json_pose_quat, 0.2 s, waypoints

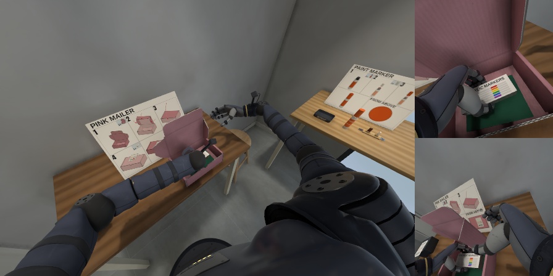R 575 -344 191, -8 93 -36, 100 9 0, 72, tips 15 3 124, 21 90 125, 4 91 125, -12 91 121, -27 91 109. L 509 -182 38, 8 -30 -95, -97 -25 0, 44, tips 15 -13 124, 21 -71 126, 4 -72 125, -12 -72 122, -27 -72 109. Base. Camera 119 -38 648, 59 -32 -74, -48 -88 0
{"right": {"position": [0.575, -0.344, 0.191], "rotation": [0.419, -0.557, -0.607, -0.382], "gripper": 0.072, "thumb": [0.015, 0.003, 0.124], "index": [0.021, 0.090, 0.125], "middle": [0.004, 0.091, 0.125], "ring": [-0.012, 0.091, 0.121], "little": [-0.027, 0.091, 0.109]}, "left": {"position": [0.509, -0.182, 0.038], "rotation": [0.093, 0.782, -0.604, 0.125], "gripper": 0.044, "thumb": [0.015, -0.013, 0.124], "index": [0.021, -0.071, 0.126], "middle": [0.004, -0.072, 0.125], "ring": [-0.012, -0.072, 0.122], "little": [-0.027, -0.072, 0.109]}, "base": [0.000, 0.000, 0.000]}

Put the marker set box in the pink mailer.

{"right": {"position": [0.561, -0.335, 0.200], "rotation": [0.401, -0.569, -0.625, -0.353], "gripper": 0.057, "thumb": [0.015, 0.013, 0.124], "index": [0.021, 0.080, 0.125], "middle": [0.004, 0.081, 0.125], "ring": [-0.013, 0.081, 0.121], "little": [-0.027, 0.081, 0.110]}, "left": {"position": [0.509, -0.183, 0.037], "rotation": [0.093, 0.782, -0.603, 0.124], "gripper": 0.029, "thumb": [0.016, -0.024, 0.123], "index": [0.021, -0.064, 0.125], "middle": [0.004, -0.069, 0.124], "ring": [-0.012, -0.071, 0.122], "little": [-0.027, -0.072, 0.110]}}
